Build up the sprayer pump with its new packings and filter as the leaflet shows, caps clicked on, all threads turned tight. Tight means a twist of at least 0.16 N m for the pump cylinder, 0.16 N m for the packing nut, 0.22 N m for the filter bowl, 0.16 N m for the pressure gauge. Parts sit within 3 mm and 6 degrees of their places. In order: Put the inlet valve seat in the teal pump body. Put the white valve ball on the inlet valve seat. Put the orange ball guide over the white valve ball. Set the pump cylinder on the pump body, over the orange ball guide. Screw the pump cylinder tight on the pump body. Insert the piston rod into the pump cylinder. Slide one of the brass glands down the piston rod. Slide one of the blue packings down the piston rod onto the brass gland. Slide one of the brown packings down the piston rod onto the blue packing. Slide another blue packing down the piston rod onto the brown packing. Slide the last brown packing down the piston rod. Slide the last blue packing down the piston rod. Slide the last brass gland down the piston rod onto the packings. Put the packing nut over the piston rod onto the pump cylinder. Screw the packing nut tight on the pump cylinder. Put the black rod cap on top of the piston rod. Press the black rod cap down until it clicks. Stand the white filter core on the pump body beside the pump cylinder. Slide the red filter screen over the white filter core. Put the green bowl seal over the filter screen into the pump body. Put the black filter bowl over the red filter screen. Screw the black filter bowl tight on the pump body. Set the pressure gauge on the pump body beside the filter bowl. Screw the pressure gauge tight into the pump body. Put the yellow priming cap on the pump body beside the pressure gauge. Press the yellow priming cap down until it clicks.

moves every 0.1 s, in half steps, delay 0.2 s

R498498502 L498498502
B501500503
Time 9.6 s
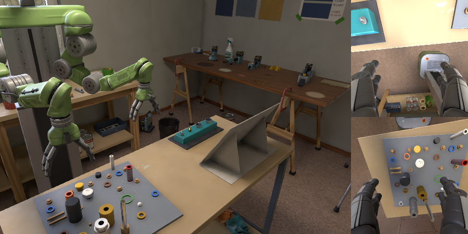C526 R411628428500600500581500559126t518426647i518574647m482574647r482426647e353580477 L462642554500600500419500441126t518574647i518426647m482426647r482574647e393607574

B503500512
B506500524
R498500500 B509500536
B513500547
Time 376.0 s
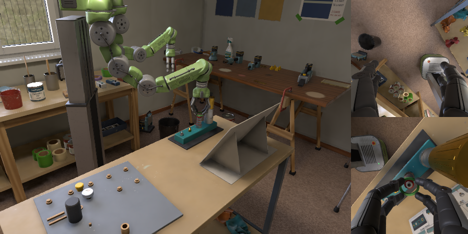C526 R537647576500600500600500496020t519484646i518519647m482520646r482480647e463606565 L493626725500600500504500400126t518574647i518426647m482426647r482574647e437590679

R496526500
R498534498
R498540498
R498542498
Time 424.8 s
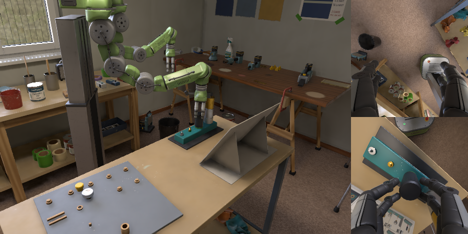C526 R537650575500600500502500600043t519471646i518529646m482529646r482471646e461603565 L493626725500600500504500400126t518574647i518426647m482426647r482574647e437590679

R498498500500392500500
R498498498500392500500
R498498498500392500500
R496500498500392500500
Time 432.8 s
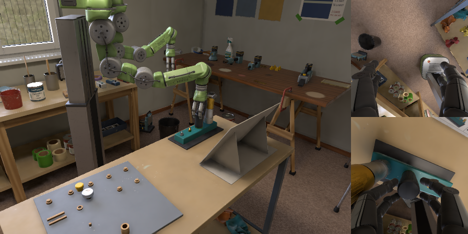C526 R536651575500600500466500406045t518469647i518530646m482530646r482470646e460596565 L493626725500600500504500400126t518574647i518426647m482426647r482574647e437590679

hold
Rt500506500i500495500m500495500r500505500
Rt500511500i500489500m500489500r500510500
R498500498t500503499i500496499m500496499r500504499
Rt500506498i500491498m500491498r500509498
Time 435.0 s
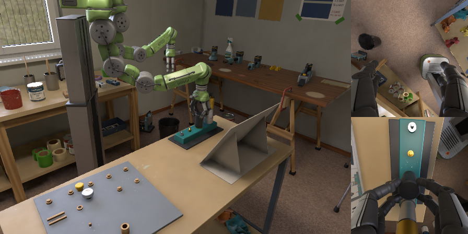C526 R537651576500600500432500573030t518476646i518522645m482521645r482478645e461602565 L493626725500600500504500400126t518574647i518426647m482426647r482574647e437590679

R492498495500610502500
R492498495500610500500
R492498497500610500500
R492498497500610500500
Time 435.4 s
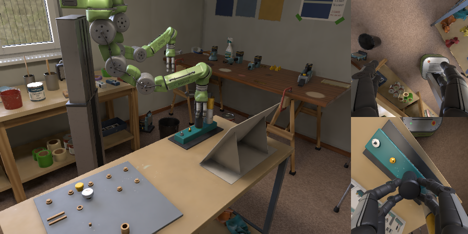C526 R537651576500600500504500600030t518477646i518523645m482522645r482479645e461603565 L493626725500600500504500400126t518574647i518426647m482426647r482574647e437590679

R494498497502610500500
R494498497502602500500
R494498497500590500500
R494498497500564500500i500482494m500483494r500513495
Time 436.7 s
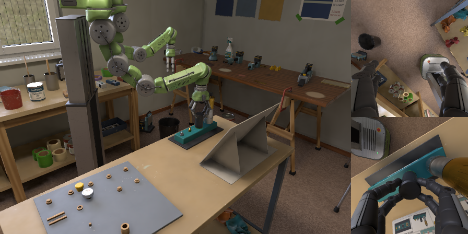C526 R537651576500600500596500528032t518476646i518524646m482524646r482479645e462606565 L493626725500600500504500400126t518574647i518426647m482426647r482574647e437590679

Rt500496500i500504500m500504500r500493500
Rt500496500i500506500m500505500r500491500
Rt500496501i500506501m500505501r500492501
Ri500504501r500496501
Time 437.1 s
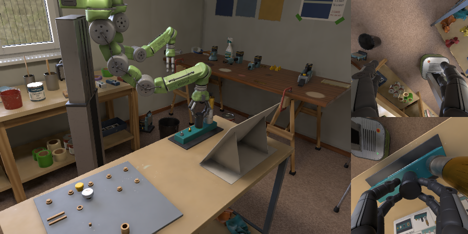C526 R536651576500600500597500526038t518473646i518527646m482527646r482475645e461606565 L493626725500600500504500400126t518574647i518426647m482426647r482574647e437590679

Ri500500501r500499501
Ri500499500
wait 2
R498478498t500495500i500504500m500504500r500496500
R497456492
R493440461500504500500r500496500
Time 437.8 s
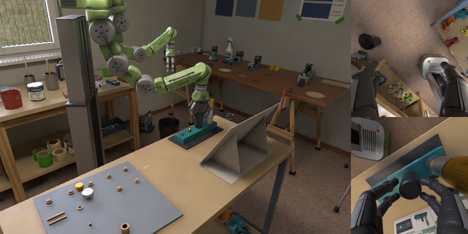C526 R536651575500600500597500526045t518470647i518531647m482531647r482469646e462606565 L493626725500600500504500400126t518574647i518426647m482426647r482574647e437590679

R488440429500508500500
R480450400500512500500
R474468381500514502500
R467484375500514502500
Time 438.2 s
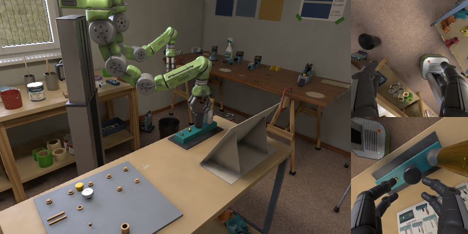C526 R536640568501600500597499523053t518465647i518534647m482534647r482466646e462603562 L493626725500600500504500400126t518574647i518426647m482426647r482574647e437590679

R463492374500516502500
R456498378500516500500
R452500379498514500500
R446504383498514502500
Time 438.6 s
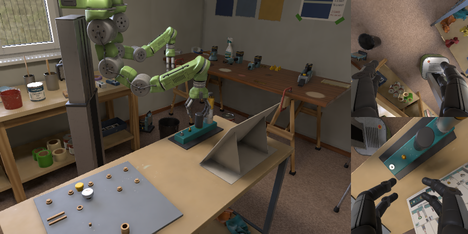C526 R529636543500600501599500513053t518465647i518534647m482535647r482465646e458601552 L493626725500600500504500400126t518574647i518426647m482426647r482574647e437590679

R442506385498514502500
R435510388500514500500
R431510390500514500500
R429512394498514500500
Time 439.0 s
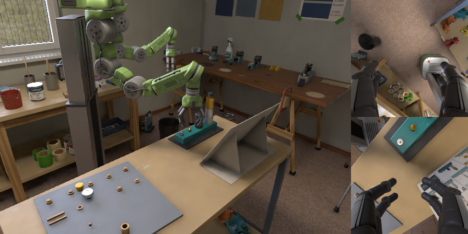C526 R520637521500600501600500503053t518465647i518534647m482535647r482465646e452602544 L493626725500600500504500400126t518574647i518426647m482426647r482574647e437590679

R424512397498514502500
R420514403498514502500
R416516406498514502500
R411516408498514500500
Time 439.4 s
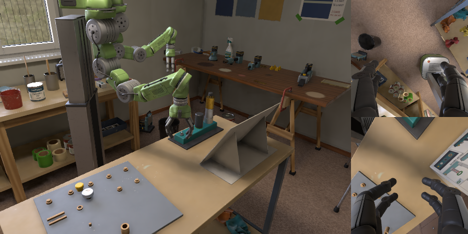C526 R506639498501600501600499493053t518465647i518534647m482535647r482465646e445604537 L493626725500600500504500400126t518574647i518426647m482426647r482574647e437590679

R407516412500514500500
R403518415500514502500
R402520421498516502500
R400520425498514500500
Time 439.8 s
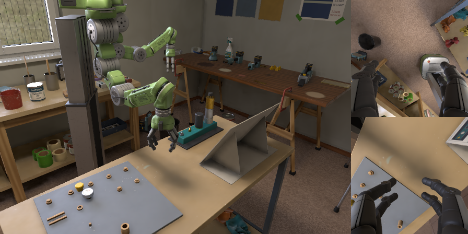C526 R486643476501600501598499482053t518465647i518534647m482535647r482465646e438606531 L493626725500600500504500400126t518574647i518426647m482426647r482574647e437590679

R396520429498514500500
R393520433498514502500
R389522438498514502500
R388524442500516500500
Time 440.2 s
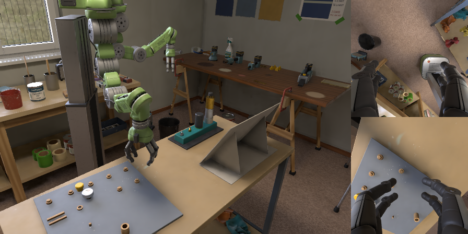C526 R465647460501600501596499471053t518465647i518534647m482535647r482465646e432607525 L493626725500600500504500400126t518574647i518426647m482426647r482574647e437590679

R386526448500516500500
R383528454498516502500
R385530460498514502500
R392530467498514502500
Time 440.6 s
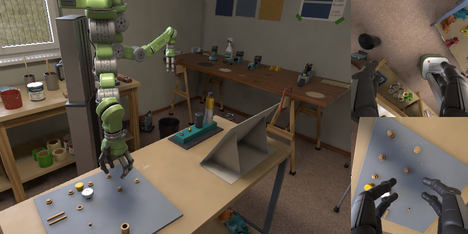C526 R442653447501600501592500461053t518465647i518535647m482535647r482465646e424608519 L493626725500600500504500400126t518574647i518426647m482426647r482574647e437590679

R402528474498514500500
R427526482
R453522490
R478514498500500502500
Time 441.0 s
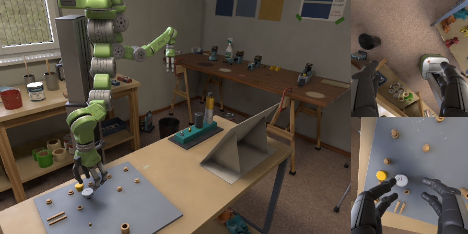C526 R420659439501600500587500451053t518465647i518535647m482535647r482465646e416607515 L493626725500600500504500400126t518574647i518426647m482426647r482574647e438590679

hold
R500498502
hold
hold
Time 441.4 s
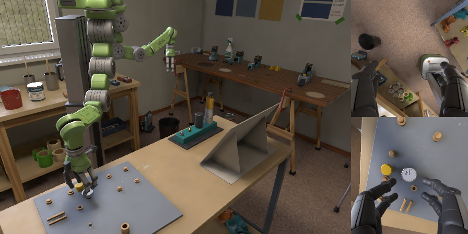C526 R413663438500600500587500450054t518465647i518535647m482535647r482465646e414607514 L493625725500600500504500400126t518574647i518426647m482426647r482574647e438590679

hold
hold
R500498504
hold
hold
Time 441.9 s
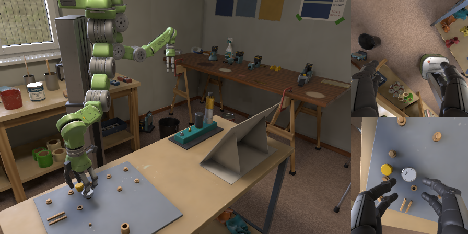C526 R413663438500600500587500450054t518465647i518535647m482535647r482465646e414607514 L493625725500600500504500400126t518574647i518426647m482426647r482574647e438590679

hold
R498516502e500516500
R498532502500502500500
R498542502
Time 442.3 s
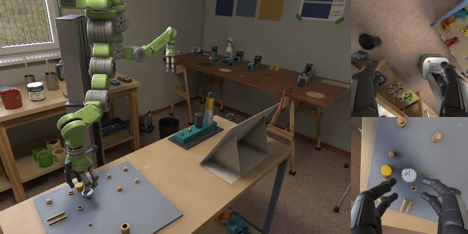C526 R414663438500600500587500451054t518465647i518535647m482535647r482465646e414608515 L493625725500600500504500400126t518574647i518426647m482426647r482574647e438590679

R498538500
R498538504
R498526502
R498514500
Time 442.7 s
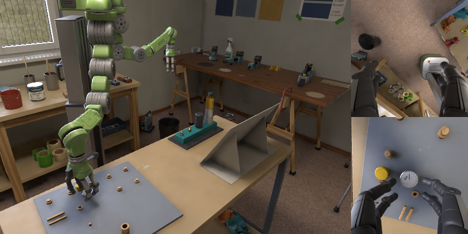C526 R414671438500600501586500450054t518465647i518535647m482535647r482465646e414610515 L493625725500600500504500400126t518574647i518426647m482426647r482574647e438591679

hold
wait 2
Rt500506500i500494500m500495500r500505500
Rt500510500i500490500r500510500
R498498502t500505500i500495500m500495500r500505500
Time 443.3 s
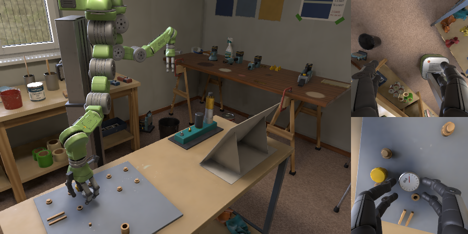C526 R413674438500600500586500450054t518465647i518535647m482535647r482465646e414611515 L493625725500600500504500400126t518574647i518426647m482426647r482574647e438591679

Rt500505500i500495500m500495500r500505500
Rt500500499i500500499m500494500r500504500
Rt500505499i500494499m500495499r500505499
Rt500511497i500485496m500488496r500513496
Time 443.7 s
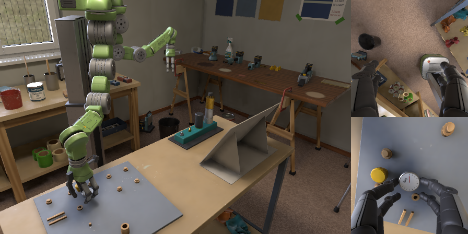C526 R413674438500600500586500450042t518471647i518529647m482529647r482472646e414611515 L493625725500600500504500400126t518574647i518426647m482426647r482574647e438591679

Rt500517495i500476493m500481493r500520493
Rt500517494i500475492m500482493r500518493
Rt500518495m500489497r500511497
Rt500514496i500480494m500500501r500500501
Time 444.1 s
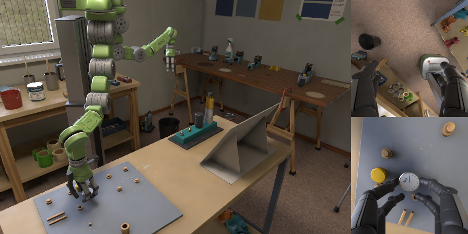C526 R413674438500600500586500450039t518473647i518528646m482517643r482485643e414611515 L493625725500600500504500400126t518574647i518426647m482426647r482574647e438591679

Rt500511497i500484496m500506503r500493503
Rt500509498i500488497m500509503r500491503
Rt500507498i500490498m500510503r500490503
Rt500506499i500492499m500509503r500492503
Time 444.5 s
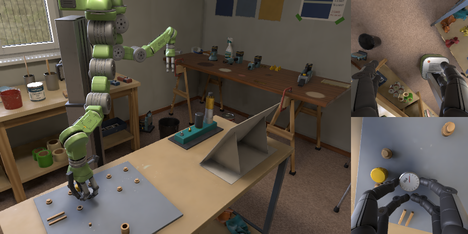C526 R413674438500600500586500450039t518474647i518528646m482510642r482492641e414611515 L493625725500600500504500400126t518574647i518426647m482426647r482574647e438591679

Rt500506499i500493499r500494502
R500486502t500507499i500490498m500501501r500499501
R499464506i500489497m500499499
R500442518t500507498
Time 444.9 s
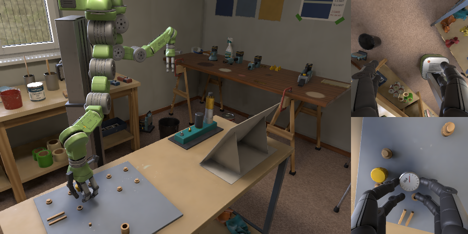C526 R413674438500600500586500450040t518473647i518529647m482520645r482481645e414611515 L493625725500600500504500400126t518574647i518426647m482426647r482574647e438591679

R503426538t500506498i500491498m500501500r500499500
R506440549i500492498r500498500
R504476545t500506499m500503501
R502504528502498498500t500507499i500490498m500499500r500501500
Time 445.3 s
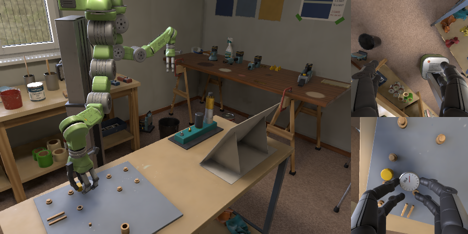C526 R414664442500600500586500450040t518473647i518528647m482519645r482482645e415611519 L493625725500600500504500400126t518574647i518426647m482426647r482574647e438591679

R501508512t500509498i500487497m500497499r500504499
Rm500496499
Rt500508498i500489498m500499500r500501500
Rt500506498i500491498m500502500r500498500
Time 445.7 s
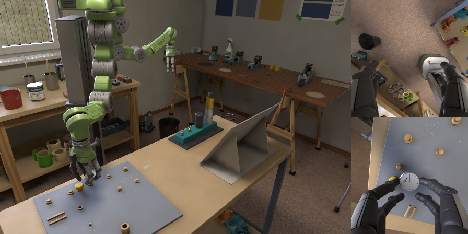C526 R415661448501600500587499450040t518473647i518529647m482520645r482481645e415613524 L493626725500600500504500400126t518574647i518426647m482426647r482574647e438591679

Rt500505499i500493499m500504501r500495501 B502501500
Rt500504499i500494499m500505501r500495501 B506504500
Rt500505499i500493499m500503501r500497501 B513509500
Rt500506498i500490498m500499500r500501500 B520515500
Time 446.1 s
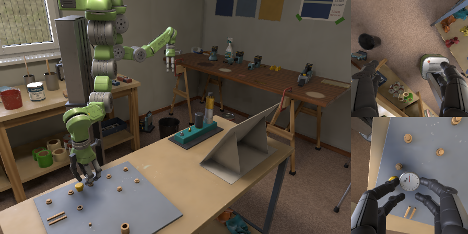C526 R415662448501600500587500450040t518473647i518529647m482520645r482481645e415613524 L493625725500600500504500400126t518574647i518426647m482426647r482574647e438591679

Rt500508498i500488497m500496499r500504499 B528520500
Ri500487497 B534524499
Ri500488497m500497499 B540527499
Ri500489497m500499500 B545531500
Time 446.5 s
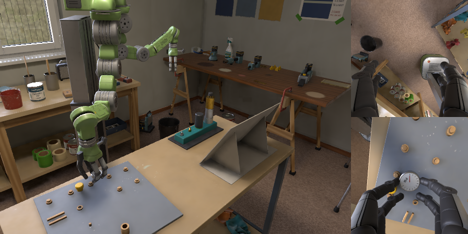C526 R422662454501600501587499450040t518473647i518529647m482521645r482480645e422613530 L499625730500600500504500400126t518574647i518426647m482426647r482574647e445591685

Rt500507498i500490497m500501500r500499500 B549534500
Rt500506499i500491498 B553537499
Rm500502501r500498501 B556539499
B558541500
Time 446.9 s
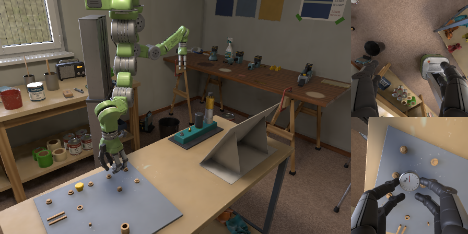C526 R440662467501600500587500450039t518473647i518529647m482519645r482482645e440613543 L518625744500600500504500400126t518574647i518426647m482426647r482574647e463591698

B559542500
Ri500492498 B560542499
Rt500505499m500501500r500499500 B560541499
Ri500493499m500502500r500498500 B558540499
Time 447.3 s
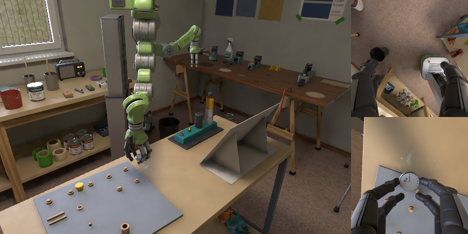C526 R464662485501600500587500450040t518473647i518529647m482521646r482480646e464613561 L542625762500600500503500400126t518574647i518426647m482426647r482574647e487591716

B556539500
B553537500
Rt500506498i500492498m500499500r500501500 B549534500
Ri500490498 B544531499
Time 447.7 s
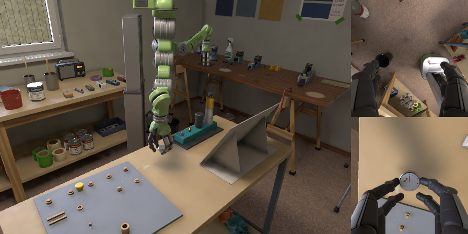C526 R488662503500600500587500450040t518473647i518529647m482522646r482479646e488613579 L567626779500600500503500400126t518574647i518426647m482426647r482574647e511591734

Rt500507498m500497499r500503499 B539527499
B533523500
Ri500489497m500498499r500502499 B527519500
B520514500
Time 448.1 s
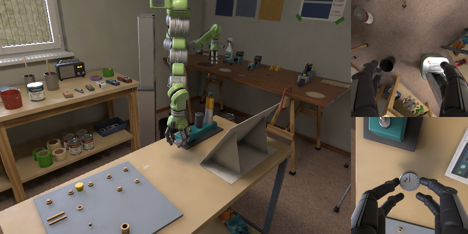C526 R504661516500600500587500450040t518473647i518529647m482522646r482479646e506613593 L584626792500600500503500400126t518574647i518426647m482426647r482574647e530591748

B513509500
Rm500499500r500501500 B506504500
Rt500508498
hold
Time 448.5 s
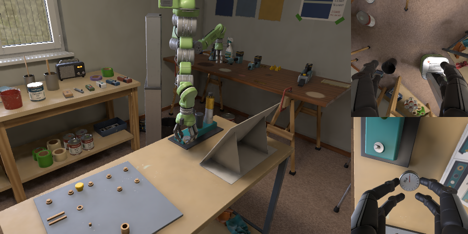C526 R515661524500600500587500450039t518473647i518528647m482520645r482481645e515613599 L595626800500600500503500400126t518574647i518426647m482426647r482574647e539591754

Rt500507498
hold
Ri500490498m500501501r500499501
Rt500506499i500491498
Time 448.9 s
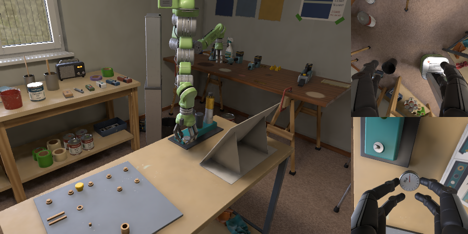C526 R514662524501600500586500450039t518473647i518529647m482519645r482482645e515613599 L594625800500600500503500400126t518574647i518426647m482426647r482574647e539591754

Rm500501500
Rm500501500r500499500
Ri500492498m500502500r500499500
Rt500505498r500498500
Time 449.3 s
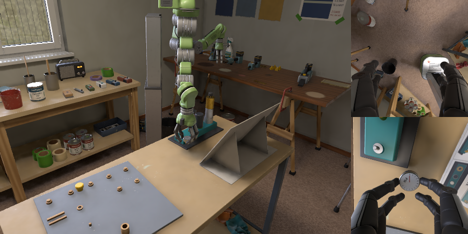C526 R515662524500600500586500450040t518473647i518529647m482520645r482481645e515613599 L595626800500600500503500400126t518574647i518426647m482426647r482574647e539591754

R499492506i500493498
R500474518i500492498
R503456540500498500500t500508498i500489497m500497499r500503499
R506446571500496500500t500512498i500484496m500492498r500508498
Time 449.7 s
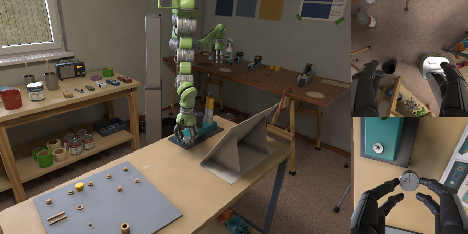C526 R515661524500600500586500450040t518473647i518529647m482522645r482480645e515613600 L595625800500600500503500400126t518574647i518426647m482426647r482574647e539591754

R510450599500496500500t500513497i500482495m500490497r500510497
R511460611500496500500t500512497i500483496m500494498r500506498
R511478601502496500500t500509497i500486497m500501500r500499500
R508502571t500507498i500489498m500506502r500494502
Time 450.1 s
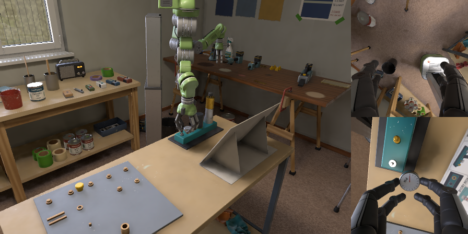C526 R516652537500600499587499452039t518474647i518528647m482515644r482486644e516614611 L595625800500600500503500400126t518574647i518426647m482426647r482574647e539591754

R503516540t500505498i500491498m500508502r500493502
R501514516t500504499i500492498m500507502r500493502
Ri500493498
Rt500507499i500490498m500499500r500501500
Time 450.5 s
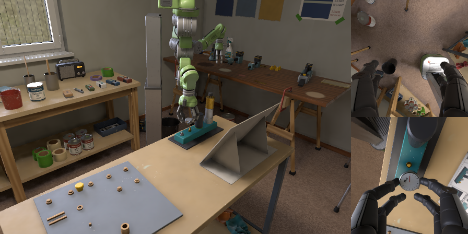C526 R518650554500600499588500453040t518473647i518529647m482518644r482483645e516614626 L595626800500600500503500400126t518574647i518426647m482426647r482574647e539591754

Rt500510498i500486497m500494499r500505499
R499500506t500511497i500485496m500493498r500507498
R507508515t500509498i500487497m500497499r500503499
R510518521t500507498i500490497m500502500r500498500
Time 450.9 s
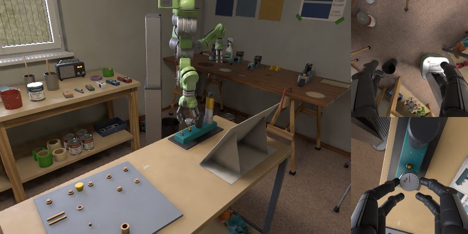C526 R518651554500600500588500453039t518473647i518528647m482520645r482481645e516615626 L595625800500600500503500400126t518574647i518426647m482426647r482574647e539591754

R510524521t500505498i500492498m500505501r500495501
R507524515t500504499i500493499m500506502r500494502
R503522506t500505499r500496501
R500518502t500508499i500489498m500499500r500501500
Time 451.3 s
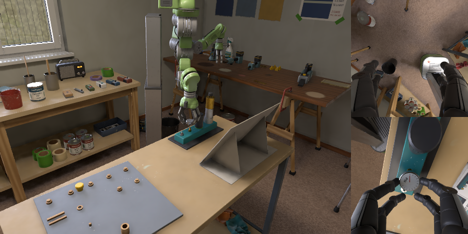C526 R520655558500600500588500453040t518473647i518529647m482518644r482483644e516617630 L595626800500600500503500400126t518574647i518426647m482426647r482574647e539591754

R498512502t500509498i500487497m500495499r500505499
R498506502500502500500t500508498i500488497m500496499r500504499
R496500502500508500500t500506498i500490498m500499500r500501500
R494498503500514500500t500505498i500492498m500503500r500497500
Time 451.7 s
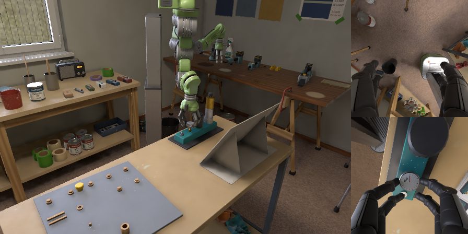C526 R521659559500600500588500453039t518473647i518529647m482520645r482481645e516618632 L595626800500600500503500400126t518574647i518426647m482426647r482574647e539591754

R492498501500518500500t500504499i500493499m500505501r500495501
R494500499500518500500i500494499m500505501
R494500497500518500500t500505499i500491498m500501500r500499500
R496500498500518500500t500507498i500488497m500497499r500503499
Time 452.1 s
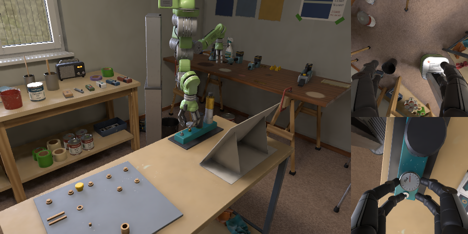C526 R520659559500600500584500446040t518474647i518529647m482520645r482481645e516619632 L595626800500600500503500400126t518574647i518426647m482426647r482574647e539591754

R500500500500518500500i500487497m500495499r500504499
R500500502500518500500t500508498r500504499
R500498504500518500500
R500498504500518500500t500508498i500490497m500501500r500501500
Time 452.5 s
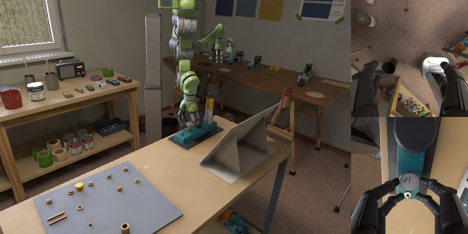C526 R520659559500600500576500435039t518473647i518528647m482520645r482481645e516619632 L595626800500600500503500400126t518574647i518426647m482426647r482574647e539591754

R497500506500518500500t500507499i500491498r500498501
R496500506500518498500t500506499i500492498m500503501r500497501
R494500503500518498500m500503501r500497501
R494500499500518500500t500505499i500493499m500503501r500497501
